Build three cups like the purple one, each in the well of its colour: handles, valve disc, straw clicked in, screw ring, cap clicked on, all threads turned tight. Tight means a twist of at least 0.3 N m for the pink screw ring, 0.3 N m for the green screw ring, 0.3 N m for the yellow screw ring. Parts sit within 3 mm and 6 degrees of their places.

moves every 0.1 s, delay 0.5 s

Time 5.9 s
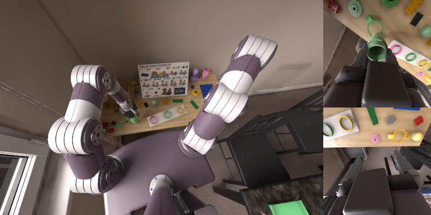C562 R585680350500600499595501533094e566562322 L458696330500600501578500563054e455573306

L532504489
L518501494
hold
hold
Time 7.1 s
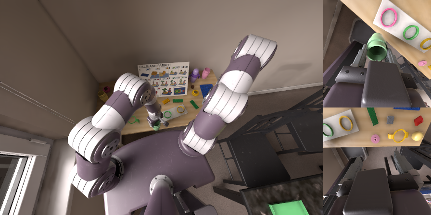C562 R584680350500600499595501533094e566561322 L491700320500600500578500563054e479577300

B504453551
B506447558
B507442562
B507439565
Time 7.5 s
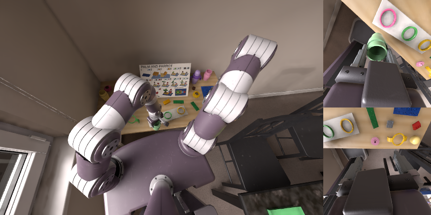C562 R585680350500600499595500532094e568562323 L492700320500600501578499563054e481577301

B507439566
B507441565
B507444561
B506449555
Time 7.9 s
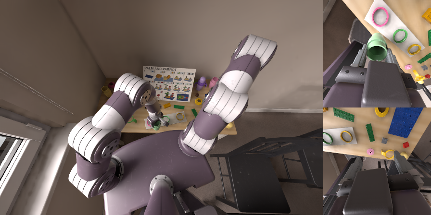C562 R585680350500600499595501533094e566562322 L492700320500600500578500563054e480577301

L498499499 B505456548
B503464539
B502473529
B501483518
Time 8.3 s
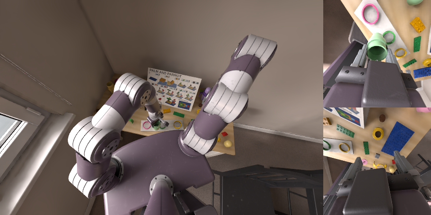C562 R584681350499600499595501533094e565561322 L491700320500600500578500563054e478577300

hold
hold
L499500498 B500500500
L503504497500501500500
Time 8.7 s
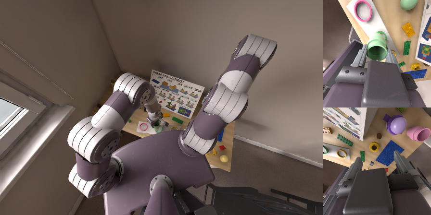C563 R583681349500600499595501533094e564561320 L490700319500600500578500563054e477576299

L508509496500502500500
L508512496500502500500
L504513497
L500508497
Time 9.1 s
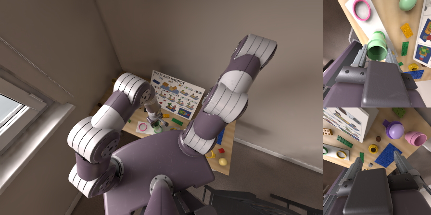C562 R584680350500600499595500533094e566561322 L491700320500600500578500563054e480577300

hold
hold
L500499499500501500500
hold
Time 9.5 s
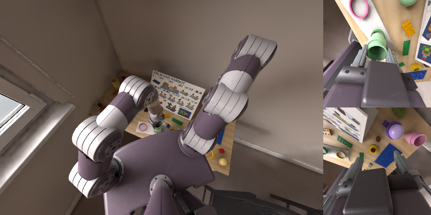C562 R584681350499600499595501532094e566562321 L493705318500600500579500561054e482581300

hold
hold
L499501499
L500503500
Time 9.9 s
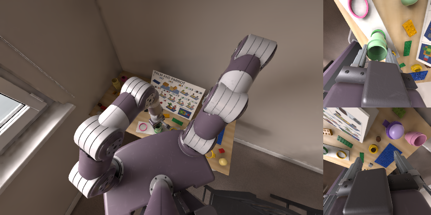C562 R584680350500600499595501533094e566561322 L494705318500600500580500561054e483582301

L501504501499500499500
L501503501
L500504500
L499505499
L499505499
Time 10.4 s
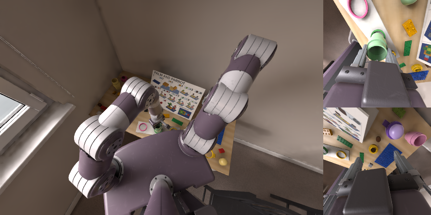C562 R584680350500600499595501533094e566561322 L494706318500600500580500560054e483583301

L500504499
L500504499
L499504499
L499504499
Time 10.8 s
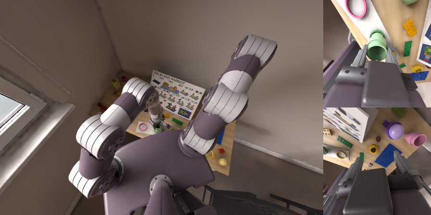C562 R584680350500600499595501533094e566561322 L494709319501600499580500560054e483585302

L499504499500500500514
hold
hold
hold
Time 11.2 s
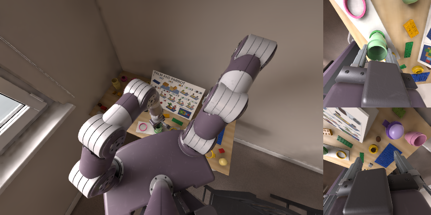C562 R584680350500600499595501533094e566561322 L494711319501600499580500560054e483587303

hold
hold
hold
hold
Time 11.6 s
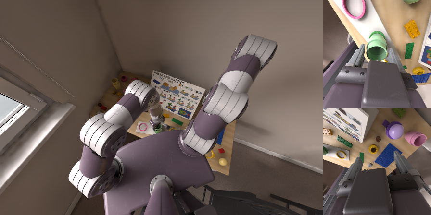C562 R584680350500600499595501533094e566561322 L494712319501600499580500560068e483588303

L499499498
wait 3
L499488499
L497477500501499500500
L488476503501496500500
L477482507500492500517
L462492513500488500500
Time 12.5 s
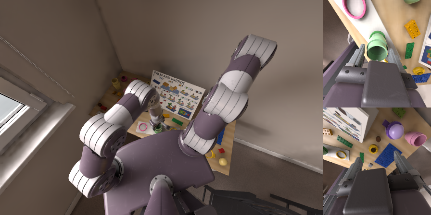C562 R584680350500600499595501533094e566561322 L494712319501600499580500560068e483588303

L451501517500484500500
L445509519500482501500
L443513519500482501500
L443515519500482501500
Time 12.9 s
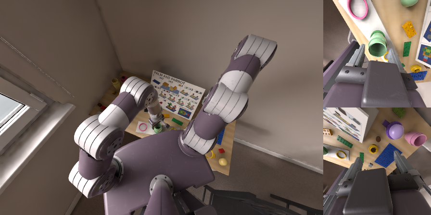C562 R584680350500600499595501533094e566561322 L491704320501600500577500563068e478580302

L443515519501482501500
L442515519501482501500
L443515519501482501500
L445515518500482501500
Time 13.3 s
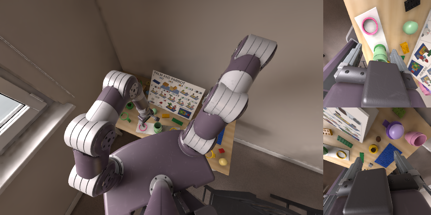C562 R584680350500600499595501533094e566561322 L470705327501600499560500580085e462582309

L448514517500483501500
L458511514501487501500
L470508510501491501500
L484504504501495501500
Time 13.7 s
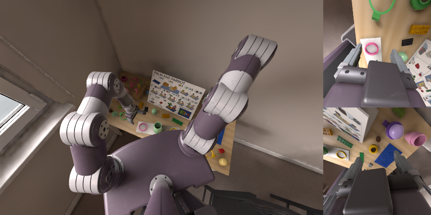C562 R585680350500600499595501533094e566561321 L443713337501600500534500594085e443589314

hold
hold
hold
hold
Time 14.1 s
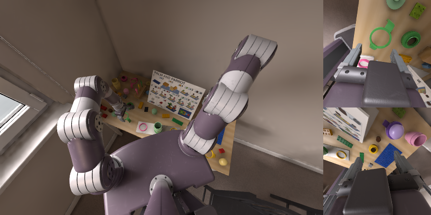C562 R585680350500600499595501533094e567562321 L426718343501600499515500599085e431597316

hold
L499508501
L499517502
L500521501
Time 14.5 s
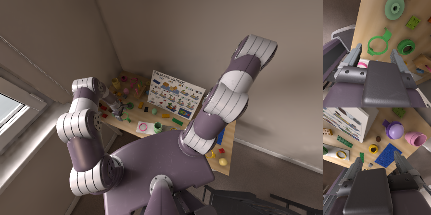C562 R585680350500600499595501533094e567562321 L424718343500600500513500599085e430597316

L500519500
L499511499500500501500
hold
hold
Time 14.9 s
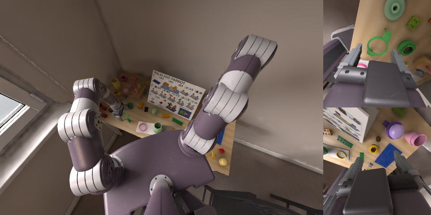C562 R585680350500600499595501533094e567562322 L424723344500600500513500599085e430601317

L500499498500500500460
L500500499500500500460
L500500499500500500460
L500500499501500499490
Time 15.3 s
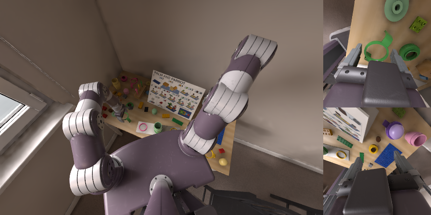C562 R585680350500600499595501533094e567562321 L424727344499600500513500599085e430606317

L499500499501500499490
L499500499500500500490
hold
hold
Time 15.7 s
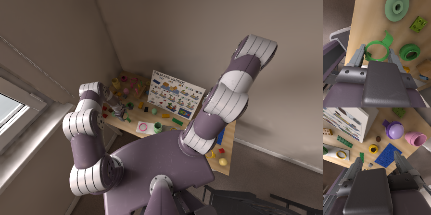C562 R585680350500600499595501533094e567562322 L424727344499600500513500599067e430606317

hold
hold
L500487499
L500474499
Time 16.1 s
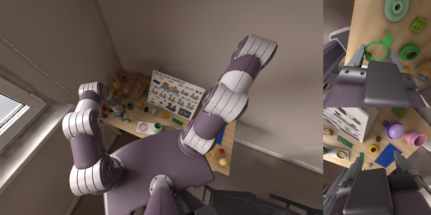C562 R585680350500600499595501533094e567562322 L424727345500600500513500599067e430606317

L503467498500499500500
L510468495500497500500
L524469490500494500500
L538471485499491500500
L547473481499489500500
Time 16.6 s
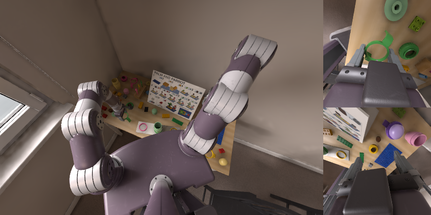C562 R585680350500600499595501533094e567562321 L424722344500600500513500599067e430601316

L551474480500488499500
L553475479500488499500
L553476479499487499500
L553478479499487499500
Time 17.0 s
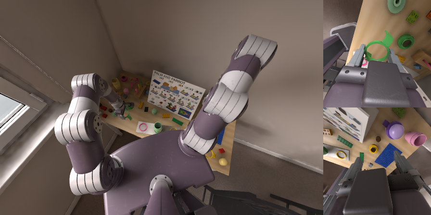C562 R585680350500600499595501533094e567562321 L437707340499600500503500600067e438587314

L554481479500487499500
L555487479500487499500
L556493478500487499500
L552500480500487499500
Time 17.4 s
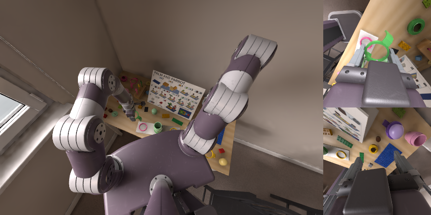C562 R585680350500600499595501533094e566562322 L456698333499600500487499599067e454576308

L546506482500489499500
L531515487499493499500
L516523493500496499500
L506527497500498499500
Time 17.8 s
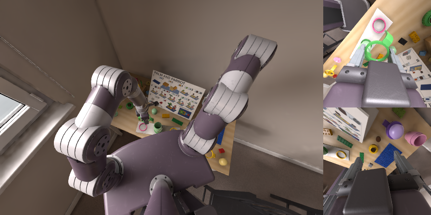C562 R584680350500600499595501533094e566562322 L482693323499600501466499594067e470570300

L502526499
L500517499
hold
hold
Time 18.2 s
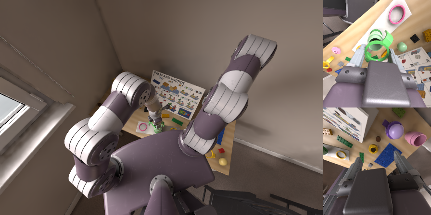C562 R584680350500600499595501533094e566561322 L493699319499600500457500590067e480576299

hold
L499500499498500501500
L500501500495500503500
L501502500493500505500
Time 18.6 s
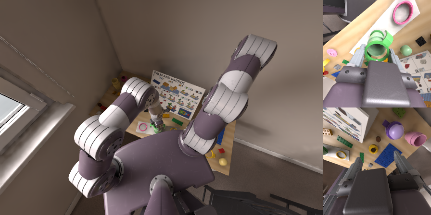C562 R584680350500600499595501533094e566561322 L494706319500600500457500590067e482583301

L501503500491500505500
L501503500493500504500
L500504499496500503500
L499503498
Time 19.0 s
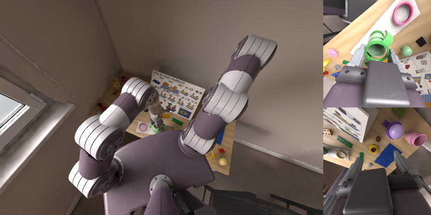C562 R584680350500600499595501533094e566561322 L494707319497600495457503590067e483583302

L498501497
L498500496
L498500496501500499500
L498500497503500498500
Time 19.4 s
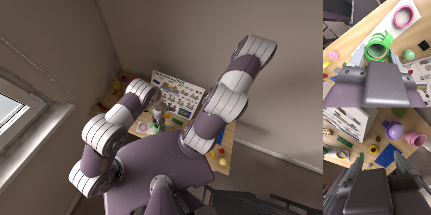C562 R584680350500600499595501533094e566561321 L494708319492599486456509590067e484588304

L499501499506500496500
L499503499508500494500
L500504500509500494500
L500505499507500496500
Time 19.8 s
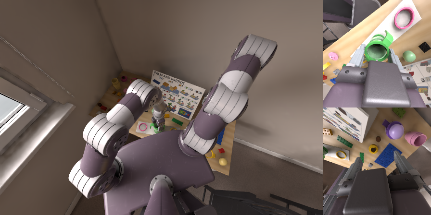C562 R584680350500600499595501533094e566561322 L494709318492599487456508590067e484588304

L500504499
L500504499501500499500
L500504500
L499504499
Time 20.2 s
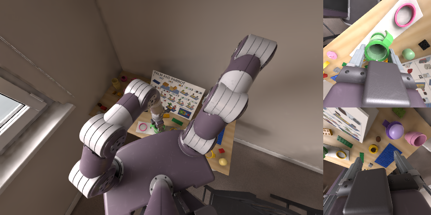C562 R584680350500600499595501533094e566561322 L494711318500600499457501590067e483587302

L499504499
L499504499
L499504499
L500503499500500500513
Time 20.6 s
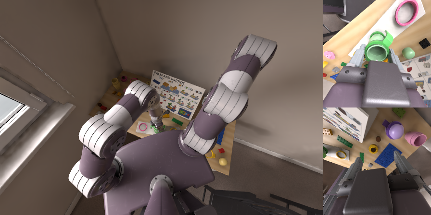C562 R584680350500600499595501533094e566561322 L494713318501600500457500590067e483588302

hold
hold
L499499499
hold
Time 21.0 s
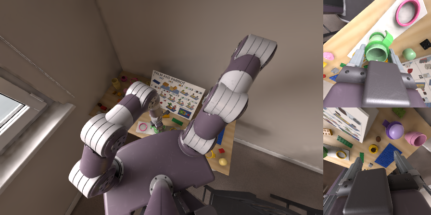C562 R584680350500600499595501533094e566561322 L494715318501600500457500590067e484590303

hold
L499486499
L498473499
L492470502501501500500
L483475505500504500460
L467485511500508500500
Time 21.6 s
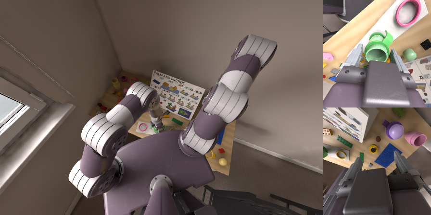C562 R584680350500600499595501533094e566561322 L494715318501600500457500590080e484591303

L452495517500511500500
L443503520500512500500
L440509522500513501500
L440513521500514501500
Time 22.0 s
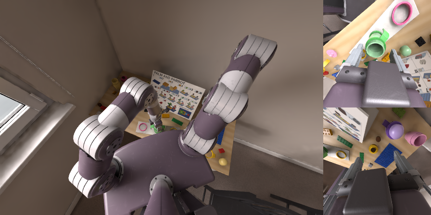C562 R584680350500600499595501533094e566561322 L489703321501600501461500592050e479580302

L440515521500514501500
L440515521501513501500
L440515521501513501500
L439516522501514501500
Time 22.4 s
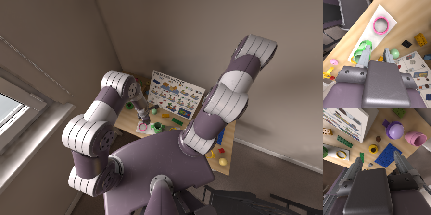C562 R584680350500600499595501533094e566561322 L468705328501600500476500597040e462581308

L439516522500514501500
L440515521500514501500
L440515521501514501500
L441516521501513501500
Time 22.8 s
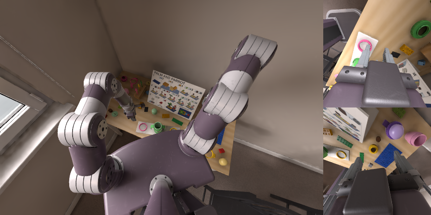C562 R585680350500600499595501533094e566561321 L443711338501600500495500600040e443588314

L445517520501512501500
L458518515501509501500
L473517509501506501500
L486510504501503501500
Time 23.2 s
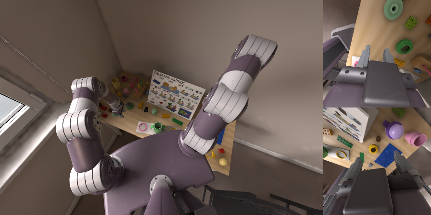C562 R585680350500600499595501533094e567562321 L415719348501600500518500598040e426599315

hold
hold
hold
hold
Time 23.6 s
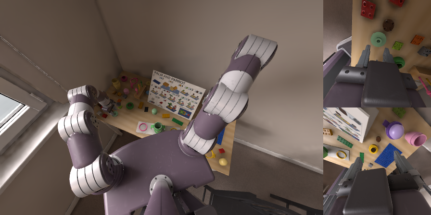C562 R585680350500600499595501533094e567561321 L399726354500600500530500595040e417612315

hold
L500500500
hold
hold
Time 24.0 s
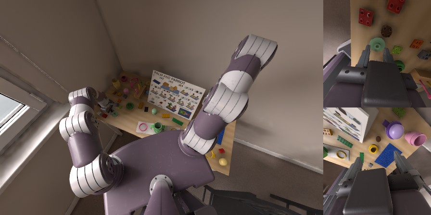C562 R585680350500600499595501533094e567561321 L399726354500600500530500595040e416614315

hold
L500508500500501500500
L500516500
L500518499
L500516499
L500510499
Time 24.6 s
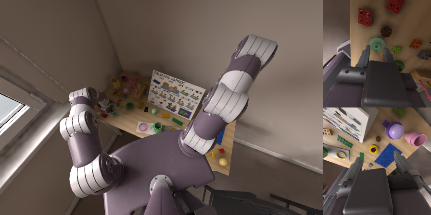C562 R585680350500600499595501533094e567562321 L399726354500600500530500595040e416614315

hold
hold
L500499499500500499460
hold
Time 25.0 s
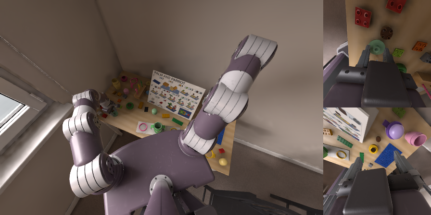C562 R585680350500600499595501533094e567562321 L399733354500600500531500595040e416622315

L499499499500500500500
hold
hold
hold
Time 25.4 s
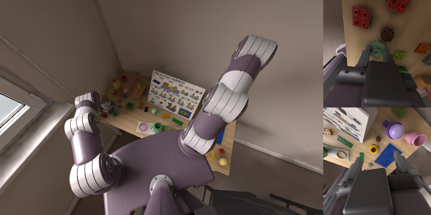C562 R585680350500600499595501533094e567562321 L399734355500600500531500595038e416623315

hold
L500485499
L501472499
L506467497
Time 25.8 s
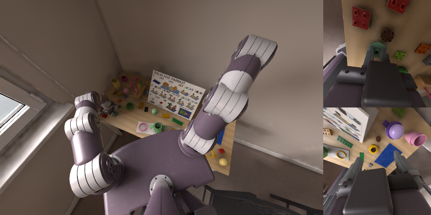C562 R585680350500600499595501533094e567562321 L399734355500600500531500595021e416623314

L513469493
L529473487
L545477482
L555480478
L559482476
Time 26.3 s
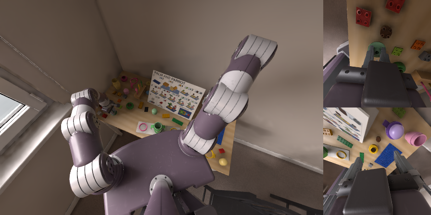C562 R585680350500600499595501533094e567562321 L401724354500600500531500595021e417613315

L559484476
L559484476
L559484476
L559484475
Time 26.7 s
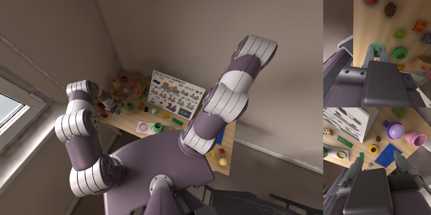C562 R585680350500600499595501533094e567562321 L417716348500600501531500595021e426597315

L559484476
L559484476
L559485476
L559486476
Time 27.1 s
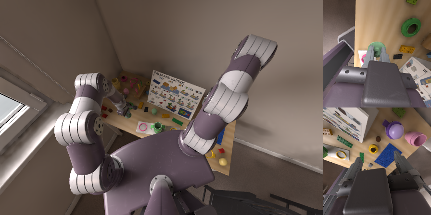C562 R585680350500600499595501533094e567562321 L445708337500600501531500595021e443586313

L558490476499500500500
L556495477
L545502482500500499500
L531506487
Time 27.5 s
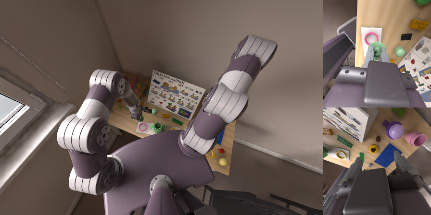C562 R585680350500600499595501533094e566562322 L467702329500600501531499595021e462579307

L516504493
hold
L501500499
L500500499
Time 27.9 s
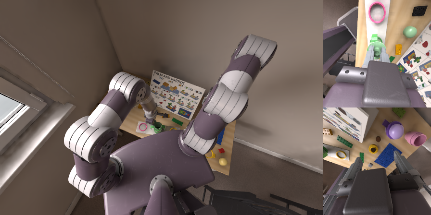C562 R584680350500600499595501533094e566561322 L491701319499600500531500595021e478577300

hold
hold
L499500499498500501500
L499501499495500502500
